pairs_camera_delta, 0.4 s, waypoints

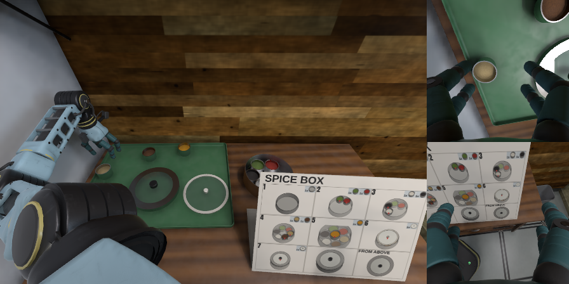R 417 218 266, 12 1 99, 99 6 -12, 112, tips 19 -66 131, 19 66 131, -19 66 131, -19 -66 131. L -415 33 719, 3 69 72, 97 15 -18, 67, tips 19 42 131, 19 -42 131, -19 -42 131, -19 42 131. Base. Head 45 42. Camera 637, 0 -74 -67

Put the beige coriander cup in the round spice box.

R: position x=+1 y=+0 z=+0 ring ring_x=+0 ring_y=+0 ring_z=+0 | L: position x=-28 y=+23 z=+20 rotation rx=-0.6 ry=+11.7 rz=+11.9 grip=+1 thumb thumb_x=+0 thumb_y=+1 thumb_z=+0 index index_x=+0 index_y=-1 index_z=+0 middle middle_x=+0 middle_y=+0 middle_z=+0 ring ring_x=+0 ring_y=+0 ring_z=+1 | base forward=+0 left=+0 turn_left=+0.0
